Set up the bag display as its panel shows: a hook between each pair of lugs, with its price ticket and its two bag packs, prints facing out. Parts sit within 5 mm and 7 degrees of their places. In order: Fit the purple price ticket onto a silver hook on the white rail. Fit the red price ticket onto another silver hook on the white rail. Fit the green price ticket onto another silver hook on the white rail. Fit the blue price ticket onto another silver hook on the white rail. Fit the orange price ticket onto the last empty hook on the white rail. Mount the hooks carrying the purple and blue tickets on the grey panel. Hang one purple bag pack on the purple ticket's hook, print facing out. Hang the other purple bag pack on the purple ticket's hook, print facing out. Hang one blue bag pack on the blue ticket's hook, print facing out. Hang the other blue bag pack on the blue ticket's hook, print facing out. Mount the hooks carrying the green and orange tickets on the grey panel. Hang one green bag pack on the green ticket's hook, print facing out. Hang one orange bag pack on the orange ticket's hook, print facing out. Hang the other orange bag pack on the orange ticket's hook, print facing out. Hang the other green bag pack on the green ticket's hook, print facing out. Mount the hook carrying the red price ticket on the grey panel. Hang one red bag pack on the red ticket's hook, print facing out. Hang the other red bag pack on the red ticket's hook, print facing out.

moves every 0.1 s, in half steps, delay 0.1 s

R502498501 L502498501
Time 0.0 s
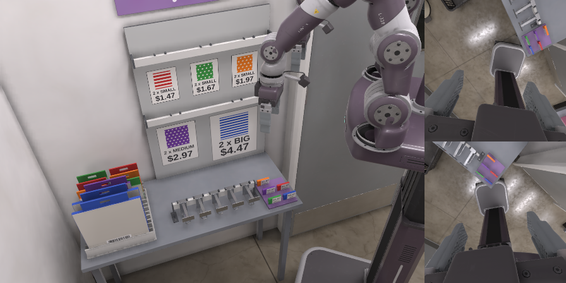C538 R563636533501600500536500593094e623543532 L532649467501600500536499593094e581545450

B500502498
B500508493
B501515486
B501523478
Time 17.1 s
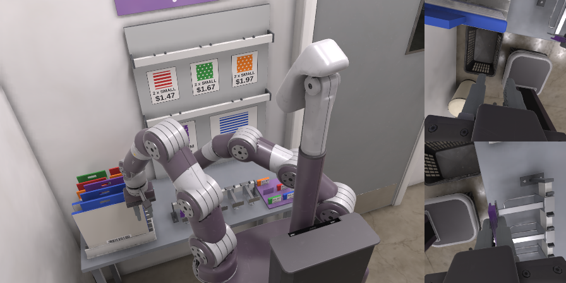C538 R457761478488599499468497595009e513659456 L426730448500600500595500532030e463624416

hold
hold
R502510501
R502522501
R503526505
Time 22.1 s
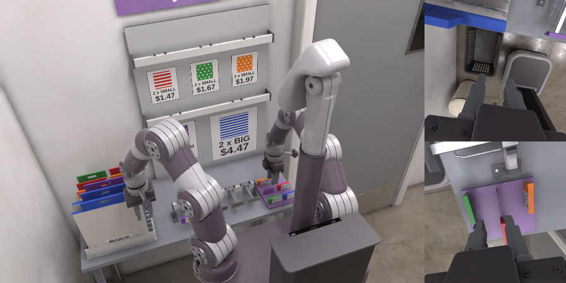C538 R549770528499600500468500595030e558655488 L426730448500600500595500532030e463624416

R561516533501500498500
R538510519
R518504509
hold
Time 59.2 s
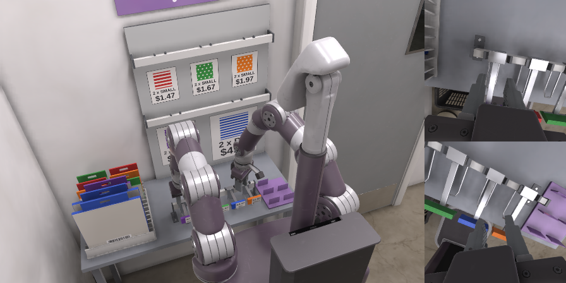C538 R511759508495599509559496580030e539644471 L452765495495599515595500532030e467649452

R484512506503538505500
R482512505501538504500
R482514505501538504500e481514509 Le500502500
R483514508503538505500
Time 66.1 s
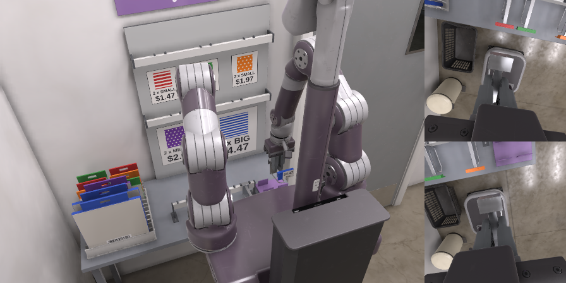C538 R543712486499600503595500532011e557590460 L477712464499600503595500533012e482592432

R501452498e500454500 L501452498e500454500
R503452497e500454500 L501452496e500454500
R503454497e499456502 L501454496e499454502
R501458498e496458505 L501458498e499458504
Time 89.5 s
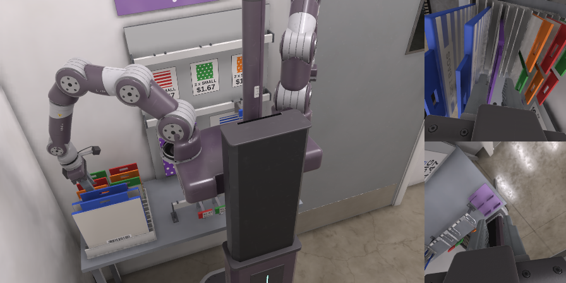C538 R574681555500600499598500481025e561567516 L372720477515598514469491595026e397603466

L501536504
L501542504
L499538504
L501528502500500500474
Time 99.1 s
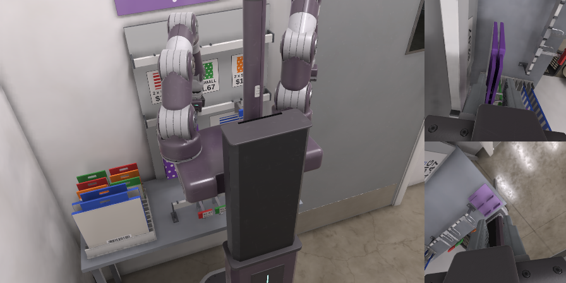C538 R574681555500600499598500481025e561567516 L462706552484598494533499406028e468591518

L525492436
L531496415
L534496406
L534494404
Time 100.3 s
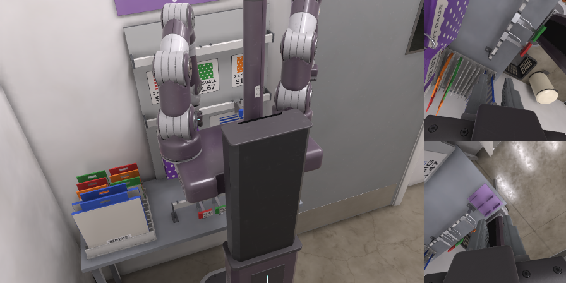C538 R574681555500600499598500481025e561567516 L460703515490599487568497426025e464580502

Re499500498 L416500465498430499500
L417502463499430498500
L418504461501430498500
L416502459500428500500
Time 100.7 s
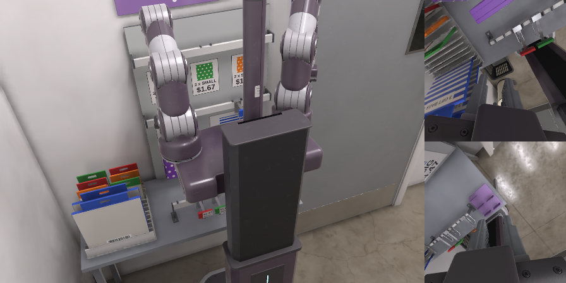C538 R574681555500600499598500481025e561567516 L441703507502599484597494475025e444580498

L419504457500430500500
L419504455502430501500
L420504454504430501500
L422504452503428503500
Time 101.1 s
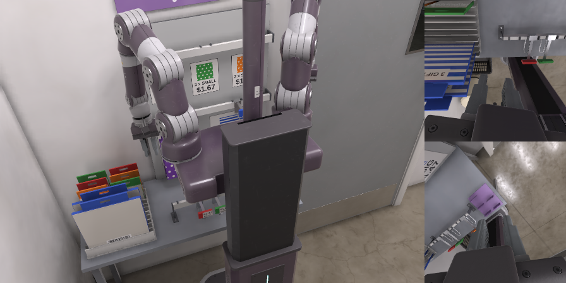C538 R574681555500600499598500481025e561567516 L426704500510599487598493520025e433581493

L423504450503430503500
L425504449503430505500
L426504447503430505500
L426504445503430505500
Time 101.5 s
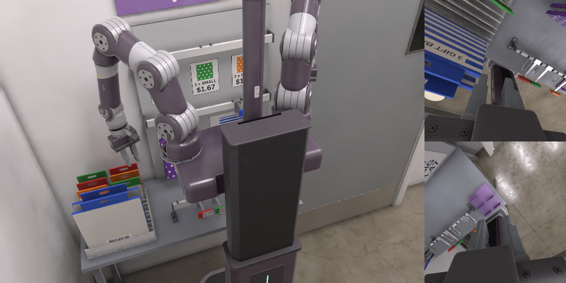C538 R574681555500600499598500481025e561567516 L408706489513599498571492570025e419583479

L427504443502430507500
L427504443502430507500
L427502443502430507500
L428502441502430509500
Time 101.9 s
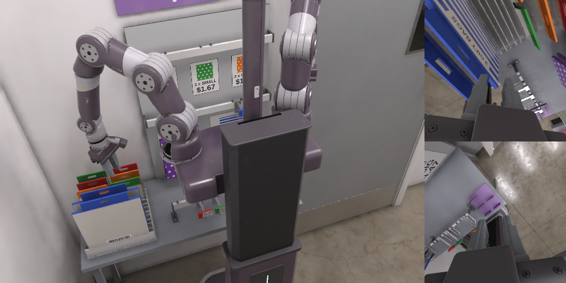C538 R574681555500600499598500481025e561567516 L392707478509599506528492596025e413585468

L430502442502432509500
L435502445502436509500
L446502455500448506500
L463500468498466506500
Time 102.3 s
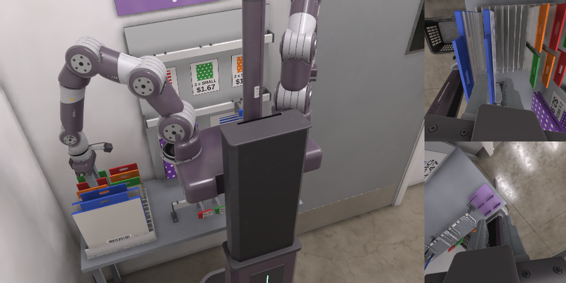C538 R574681554500600499598500481025e561567516 L378707467500599510481490598025e409588460

L480500484499482504500
hold
L499498498
hold
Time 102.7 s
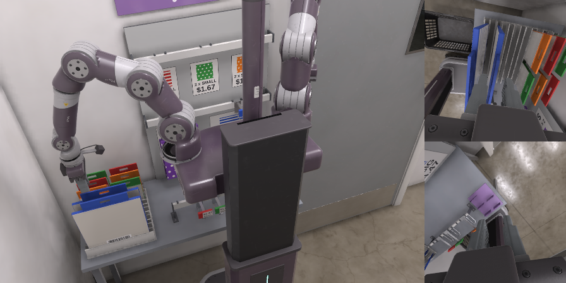C538 R574681554500600499598500481025e561567516 L374708464498599510470490595025e408589459

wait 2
L502498501
L504498501
hold
L504498501
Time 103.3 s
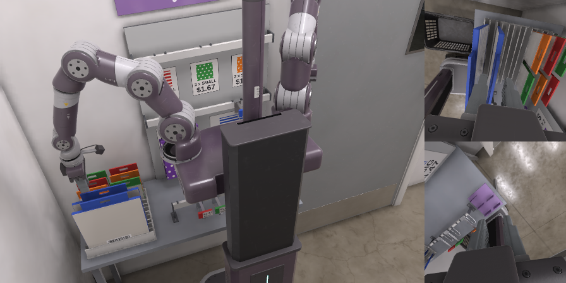C538 R574681554500600499598500481025e561567516 L374707464497600510470490595025e408588459

hold
hold
L502510501
L501524502
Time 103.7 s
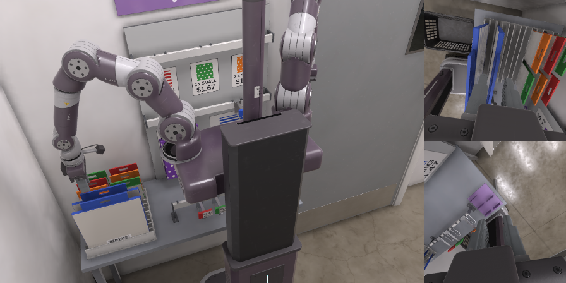C538 R574681554500600499598500481025e561567516 L375707464497600510470490595025e408588459

L499538504498500499500
L499544504
L501540504
L499528502499500502475
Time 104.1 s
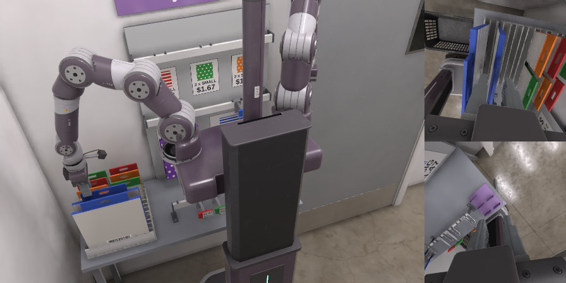C538 R574681554500600499598500481025e561567516 L374715465498600509470491595025e404594460

L502514501
hold
L502498499500500500500
L502496499
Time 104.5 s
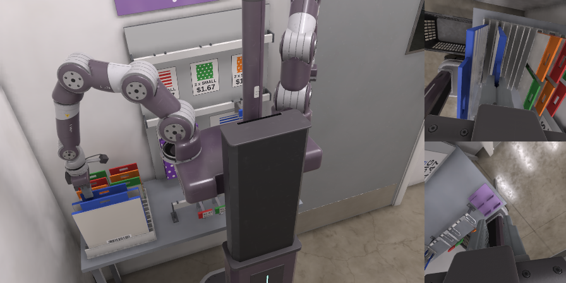C538 R574681555500600499598500481025e561567516 L374719465497600508469491595005e402597460

L502484499
L503470497
L504450495
L504436495
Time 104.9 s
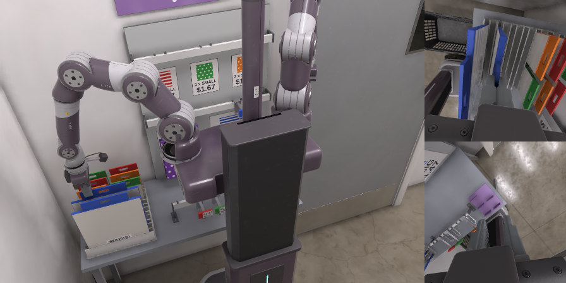C538 R574681555500600499598500481025e561567516 L374715465497600508470491595005e405593460

L506440500500504500500
L510452507501512498500
L522462525502526494500
L531466543504542493500
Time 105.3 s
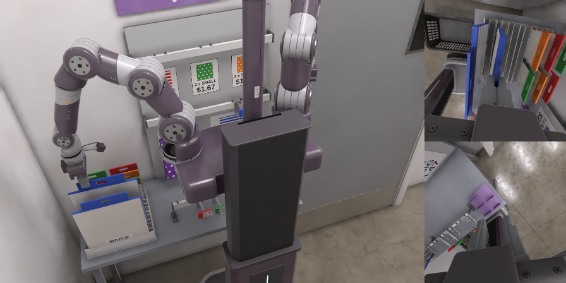C538 R574681554500600499598500481025e561567516 L376705465498600509473491596005e410586460

L543472559504556493500
L553478568505564491500
L560482572503568490500
L565484571503570490500
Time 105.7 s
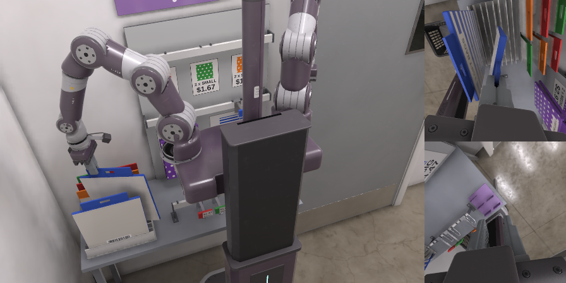C538 R574681554500600499598500481025e561567516 L385698478509599509516490598005e416581468

L568486568501572490500
L573488563501570490500
L574490561498570493500
L577490558497570495500
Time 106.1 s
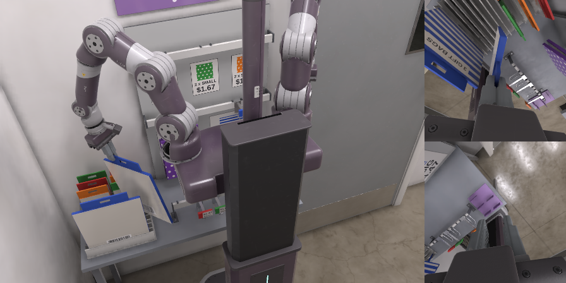C538 R574681555500600499598500481025e561567516 L400696492518598501562488578005e423579479

L580488555497570495500e538486549
Re500500500 L582488549499570498500
L583490545498572499500
L586492540500572500500
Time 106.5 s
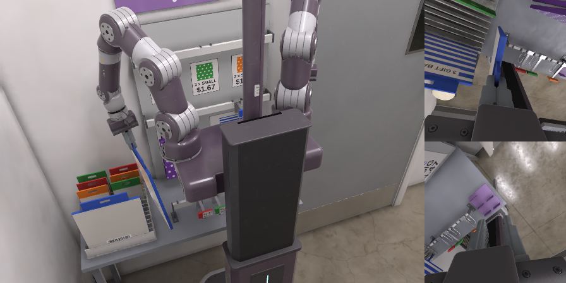C538 R574681555500600499598500481025e561567516 L416694502516598489592489537005e434576487

L591490539501572502500e562486531
Re501500498 L594492536501570502500e564486529
L600494536503568505500
L604498535503566503500
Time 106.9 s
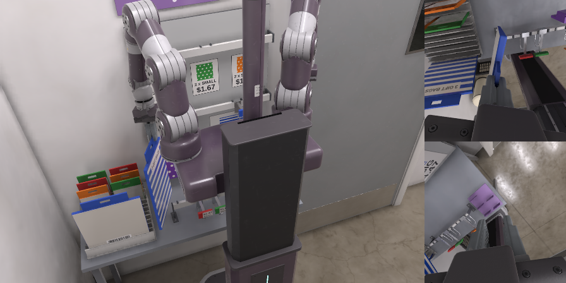C538 R574681555500600499598500481025e561567516 L433692510506598484599492492005e444574492

L607498533505564504500
L607500533506558502500
L610502536506550502500
L610506538506544502500
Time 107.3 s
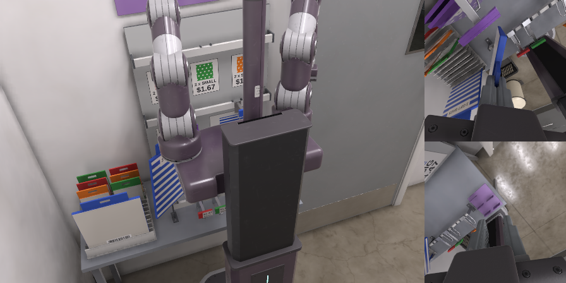C538 R574681555500600499598500481025e561567516 L457692518494599487583498444005e463573495

L608510542506540502500
L606510544504534499500
L606512544502530499500
L605516546504526499500
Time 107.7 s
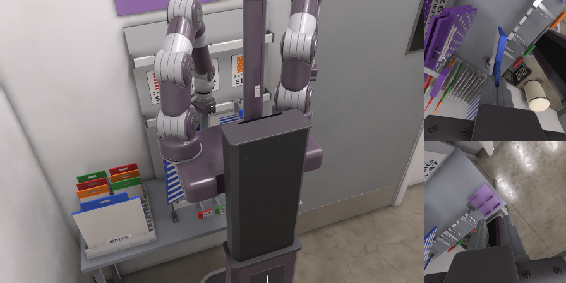C538 R574681555500600499598500481025e561567516 L480694526489599493565502424005e477577499

L604518549505524497500
L604520551506522495500
L601522553506520495500
L603524555506520495500
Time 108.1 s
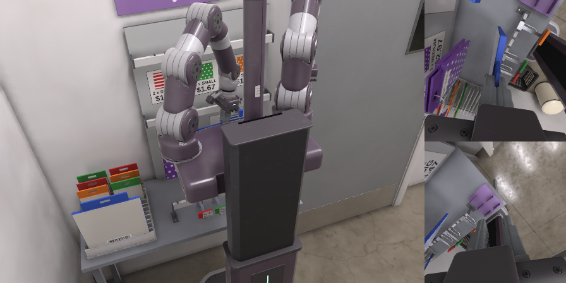C538 R574681555500600499598500481025e561567516 L499698535489599497552503415005e487582504

L600528556506518493500
L596530557507516492500
L588532555505516489500
L581530551505514489500
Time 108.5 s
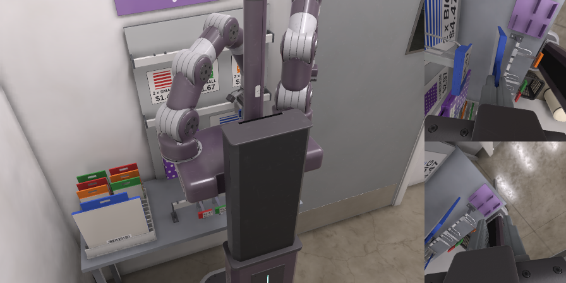C538 R574681555500600499598500481025e561567516 L523704548493600502539504408005e500596511

L560522538505510491500
L537512523504506495500
L516504511
hold
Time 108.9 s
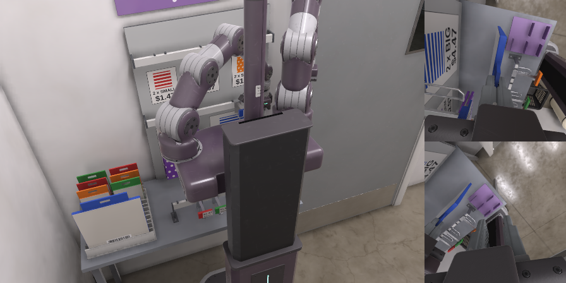C538 R574681555500600499598500481025e561567516 L534709555498600504533504406005e504602514

hold
hold
hold
L497498497
hold
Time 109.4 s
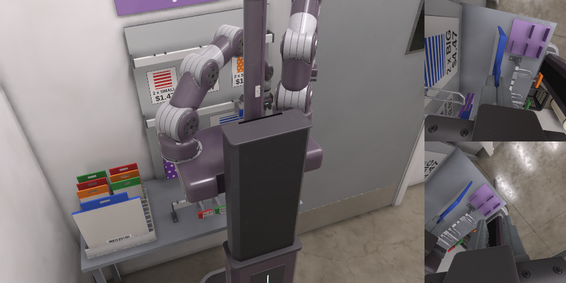C538 R574681555500600499598500481025e561567516 L534709555498600504533505406005e504602514

L497498495
hold
hold
hold
L493498508
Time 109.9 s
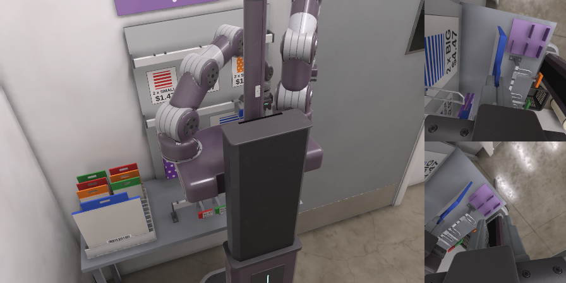C538 R574681555500600499598500481025e561567516 L534709555498600504533505406005e504602514

L490500520
L486500533
L484500541499500498500
L483502545
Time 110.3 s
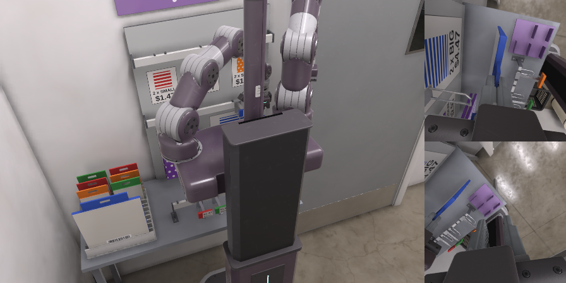C538 R574681555500600499598500481025e561567516 L532709561498600504533504406005e502605518

L483504545
L483504543
L484502541
L485500537
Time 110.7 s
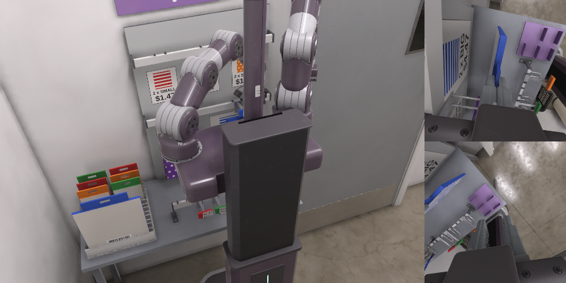C538 R574681555500600499598500481025e561567516 L529711571499600503533503406005e500611523

L486500533
L489502524
L493506510
L498504501
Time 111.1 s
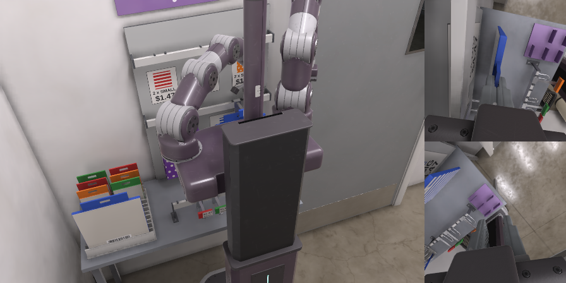C538 R574681555500600499598500481025e561567516 L526712577499600503533503406005e499615526

hold
hold
hold
L499498498500500500510
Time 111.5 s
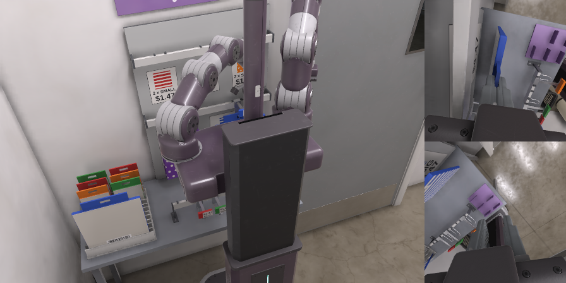C538 R574681555500600499598500481025e561567516 L526712577499600503533503406005e499615526

L499498498500500500505
hold
hold
L499496498
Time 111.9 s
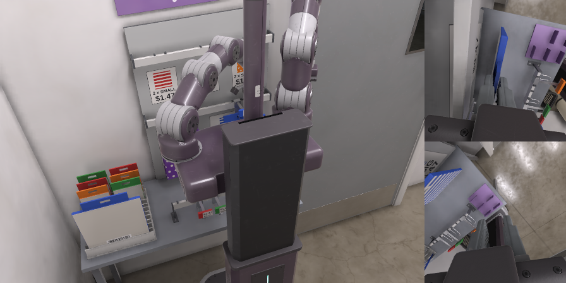C538 R574681555500600499598500481025e561567516 L526712578499600503533503406009e499615526

L502486499
L507474498
L512464493
L517464486
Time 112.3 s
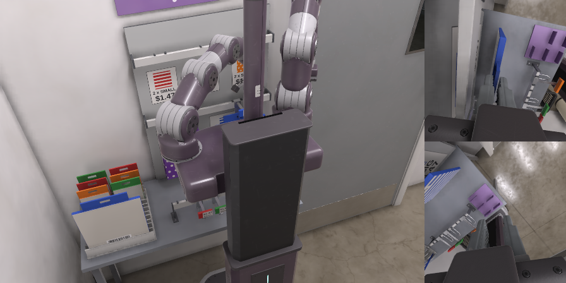C538 R574681555500600499598500481025e561567516 L528709578499600503533503406009e499614525

L520474468
L522486448
L526494424
L534494406
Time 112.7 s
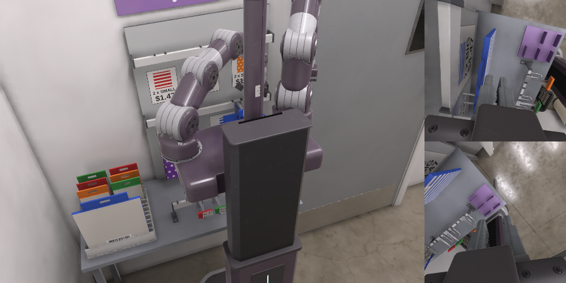C538 R574681555500600499598500481025e561567516 L532705570499600504533504406009e501608521

L535494402
L530494407498500499517
L513492414498494499500
L493490425498486499500
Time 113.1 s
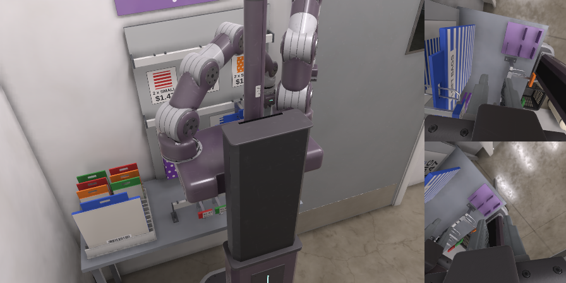C538 R574681555500600499598500481025e561567516 L538704548499600504534504406026e505598509

L462484437496478499500
L436480448496470499500
L414478452496462499500
L402476450494456498500
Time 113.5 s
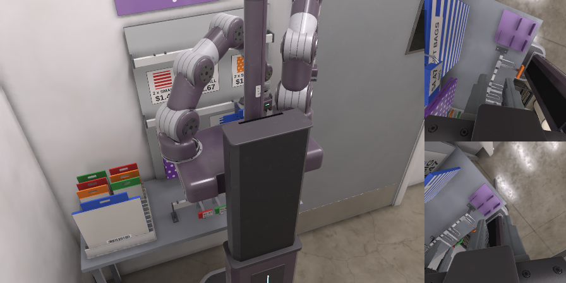C538 R574681555500600499598500481025e561567516 L529701538499600502549502413026e501590504

L396474451494454498500
L395472453496454499500
L395472453496452499500
L396474451496452499500
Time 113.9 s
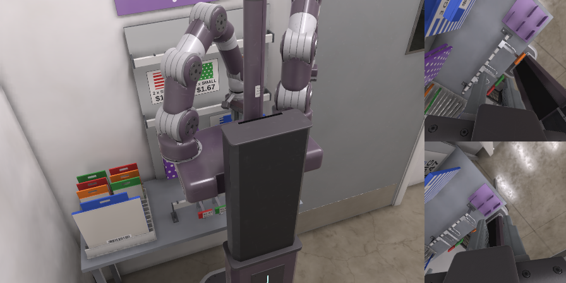C538 R574681555500600499598500481025e561567516 L505694528501600499578499437026e485578497

L396474451496452499500
L398474451496452501500
L396472449496450501500
L397474447496450499500
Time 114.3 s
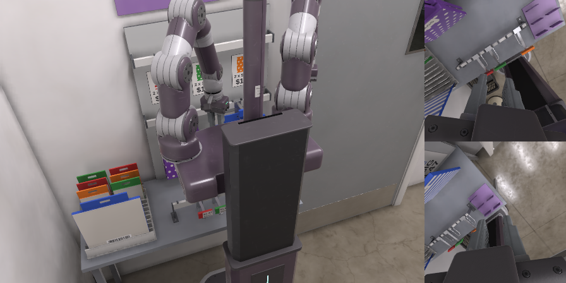C538 R574681555500600499598500481025e561567516 L484689518503600498595496468026e471571487

L399476447498450499500
L397476445498448501500
L397480445498446501500
L398484443498446501500
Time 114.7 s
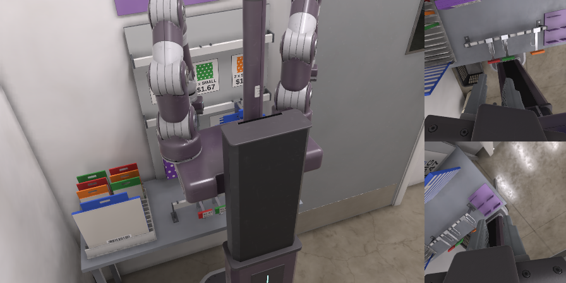C538 R574681555500600499598500481025e561567516 L466685508506600498600494500026e463567477

L400488442498446501500
L400490442498446501500
L399496439496444501500
L398502437498442501500
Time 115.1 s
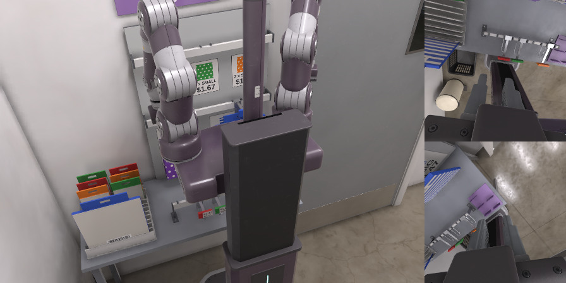C538 R574681554500600499598500481025e561567516 L443682495508600501590492542026e458565467

L399508439497442503500
L400514437497442503500
L402520436497442503500
L402524436499442504500
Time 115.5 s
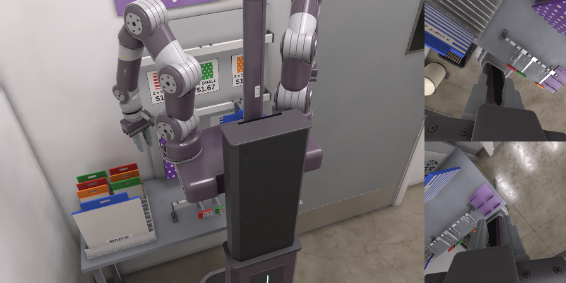C538 R574681555500600499598500481025e561567516 L422685483508600504565492576026e448567467

L404530436499442504500
L404534436500440506500
L404538436500440506500
L406542435500440508500
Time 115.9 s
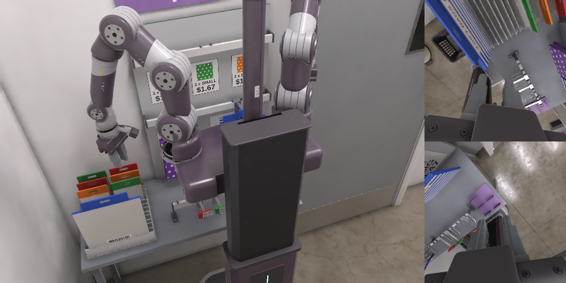C538 R574681555500600499598500481025e561567516 L403692471504600507529492596026e432573464

L410546436500440508500
L412548437499442510500
L417548440499444512500
L426546445499450512500
